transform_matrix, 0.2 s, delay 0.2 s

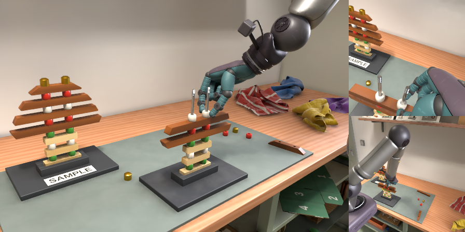R 468 55 184, 1 42 -91, 100 -1 0, 9, tips 15 31 124, 15 64 125, 7 45 63, -10 42 56, -22 42 51. Base. Camera 29 537 394, 71 -62 -33, -64 -77 4
matrix: 0.005 1.000 0.007 0.468 0.906 -0.008 0.424 0.055 0.424 0.004 -0.906 0.184; gripper: 0.009; thumb: 0.015 0.031 0.124; index: 0.015 0.064 0.125; middle: 0.007 0.045 0.063; ring: -0.010 0.042 0.056; little: -0.022 0.042 0.051
base: 0.000 0.000 0.000

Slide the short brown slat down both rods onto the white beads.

matrix: 0.015 1.000 0.006 0.481 0.909 -0.016 0.416 0.022 0.417 -0.001 -0.909 0.194; gripper: 0.016; thumb: 0.015 0.025 0.124; index: 0.015 0.069 0.125; middle: 0.006 0.044 0.071; ring: -0.010 0.040 0.064; little: -0.021 0.040 0.056
